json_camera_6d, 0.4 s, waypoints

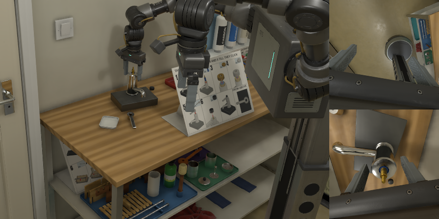R -151 -164 2142, -7 86 50, -82 -33 46, 68. L 52 -37 1119, -8 86 50, -12 -50 86, 110. Base. Camera 1890, 8 -87 -50
{"right": {"position": [-0.151, -0.164, 2.142], "rotation": [-0.564, 0.377, -0.735, -0.823, -0.333, 0.461], "gripper": 0.068}, "left": {"position": [0.052, -0.037, 1.119], "rotation": [-0.990, -0.003, -0.144, -0.123, -0.502, 0.856], "gripper": 0.110}, "base": [0.000, 0.000, 0.000]}

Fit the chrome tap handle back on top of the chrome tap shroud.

{"right": {"position": [-0.146, -0.200, 2.122], "rotation": [-0.564, 0.377, -0.735, -0.823, -0.332, 0.461], "gripper": 0.068}, "left": {"position": [0.052, -0.037, 1.119], "rotation": [-0.990, -0.003, -0.144, -0.123, -0.502, 0.856], "gripper": 0.110}, "base": [0.000, 0.000, 0.000]}
